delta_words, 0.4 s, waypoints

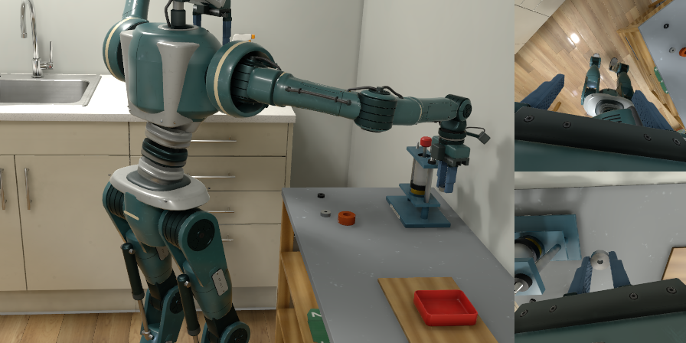R 513 653 1658, 0 100 -1, 29 -1 -96, 28. L -119 356 1991, 0 100 0, 72 0 -69, 110. Base. Camera 1626, 1 36 93, 100 -4 0

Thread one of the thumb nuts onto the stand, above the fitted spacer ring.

R left 11 up 73 away 60 ccw 12 close 28 L right 0 B500500500
